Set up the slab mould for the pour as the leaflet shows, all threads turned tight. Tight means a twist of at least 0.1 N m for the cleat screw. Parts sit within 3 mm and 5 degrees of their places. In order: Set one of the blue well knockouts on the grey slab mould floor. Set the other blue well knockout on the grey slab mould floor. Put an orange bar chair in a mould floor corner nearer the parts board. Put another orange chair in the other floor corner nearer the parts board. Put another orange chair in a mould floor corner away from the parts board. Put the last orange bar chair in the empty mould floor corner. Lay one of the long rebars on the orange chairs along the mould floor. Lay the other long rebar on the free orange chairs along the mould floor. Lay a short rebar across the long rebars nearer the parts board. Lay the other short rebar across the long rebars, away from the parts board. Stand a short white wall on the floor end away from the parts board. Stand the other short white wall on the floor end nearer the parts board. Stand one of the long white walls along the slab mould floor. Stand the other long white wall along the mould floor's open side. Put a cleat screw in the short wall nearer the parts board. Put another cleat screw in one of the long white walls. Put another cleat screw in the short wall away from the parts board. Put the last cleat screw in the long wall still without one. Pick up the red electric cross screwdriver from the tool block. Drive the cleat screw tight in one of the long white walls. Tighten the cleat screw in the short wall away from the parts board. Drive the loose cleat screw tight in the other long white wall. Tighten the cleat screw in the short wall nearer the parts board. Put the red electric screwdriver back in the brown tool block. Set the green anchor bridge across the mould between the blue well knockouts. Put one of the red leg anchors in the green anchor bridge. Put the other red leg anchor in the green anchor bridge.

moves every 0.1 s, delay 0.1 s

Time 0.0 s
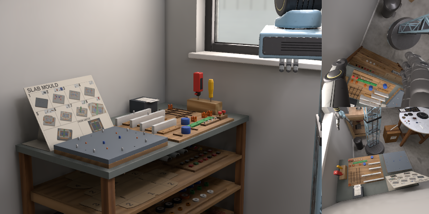C513 R648589832500600500475500403152t500408676i530590678m500590678r470590678e612421785

hold
Ri500503499r500503499
Ri500513494r500513494
Ri500520490r500520490
Ri500528483r500528483
Ri500522485r500522485
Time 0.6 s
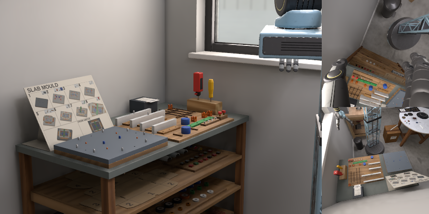C513 R648589832500600500475500403152t500408676i530606671m500590678r470606671e612421785

Ri500512491r500512491
Ri500506495r500506495
Ri500503497r500503497
hold
R491500498i500502498r500502498
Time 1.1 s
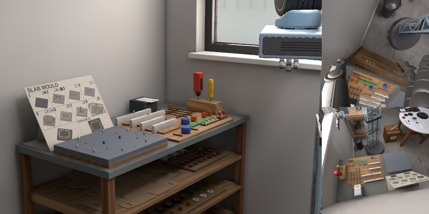C513 R648589832500600500475500403152t500407676i530623659m500590678r470623659e612421785

R477500496500499499500i500504496r500504496
R462500493500498499500i500504496r500504496
R451500491500497499500
R446500490500497499500i500504496r500504496
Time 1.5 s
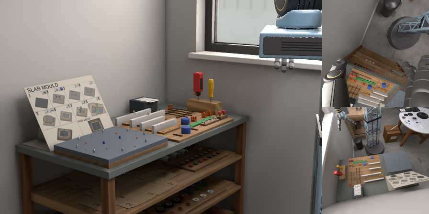C513 R640589831501600500476500403152t500407676i530622659m500590678r470622659e606420784

R445500489499497499500e464496487
R445500489499497499500
R445501489500498499500
R446501489500497499500
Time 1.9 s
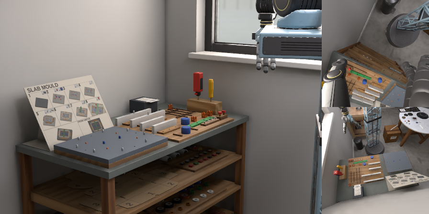C513 R617589827502600499480500402152t500407676i530622660m500590678r470622660e591418779

R445500488500497499500
R447500486499497499500e465500481
R449500483500497499500
R452501482500497499500
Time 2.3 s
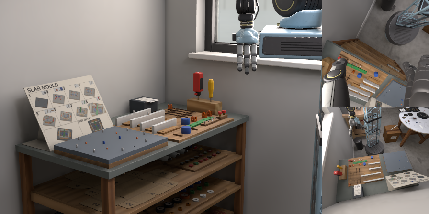C513 R595589822504600500484500401152t500407676i530622660m500590678r470622660e575418771

R456501481500497499500e460504475
R459500481499497499500e457506472
R460500479499497499500e458507469
R461500478500498499500e461507467
